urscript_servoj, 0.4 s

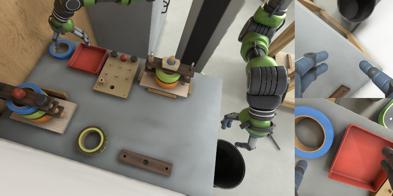R joints 22 11 95 -13 -70 -159, 546 -430 903, -2 3 -100, -74 67 3, 126, tips 0 -72 145, 12 71 147, -12 71 147. L joints 10 2 113 -27 -79 -138, 523 348 960, 12 2 -99, 59 80 8, 52, tips 0 35 145, 12 -34 146, -12 -34 147. Torso joints 693. Base. Camera 820 149 1521, -38 -20 -91, -58 82 6
servoj([0.3820, 0.1922, 1.6514, -0.2280, -1.2163, -2.7714]) # right
rq_move(0) # right
set_thumb([0.000, -0.072, 0.145]) # right
set_index([0.012, 0.071, 0.147]) # right
set_middle([-0.012, 0.071, 0.147]) # right
servoj([0.1754, 0.0435, 1.9770, -0.4660, -1.3767, -2.4119]) # left
rq_move(150) # left
set_thumb([0.000, 0.035, 0.145]) # left
set_index([0.012, -0.034, 0.146]) # left
set_middle([-0.012, -0.034, 0.147]) # left
set_torso([0.693])
set_base([0.000, 0.000, 0.0000])

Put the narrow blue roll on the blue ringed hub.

servoj([0.4918, 0.3363, 1.3659, -0.2472, -1.0557, -2.7473]) # right
rq_move(1) # right
servoj([0.1756, 0.0429, 1.9780, -0.4662, -1.3768, -2.4122]) # left
rq_move(148) # left
set_thumb([0.000, 0.034, 0.145]) # left
set_base([0.000, 0.000, -0.0004])
